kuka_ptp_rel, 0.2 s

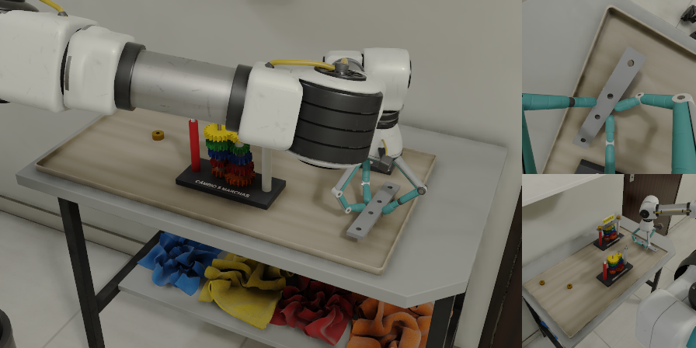R joints 74 70 -86 96 81 -75 -64, 545 -493 5, 0 0 -100, -2 100 0, 28, tips 0 -29 167, 12 9 166, -13 9 166. Torso joints 289. Base. Camera -379 -822 739, 71 43 -55, 52 -85 0

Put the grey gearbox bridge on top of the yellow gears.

PTP_REL {A1 1.56, A2 1.08, A3 1.69, A4 3.65, A5 0.66, A6 -3.32, A7 9.15}
GRIP(12.7)
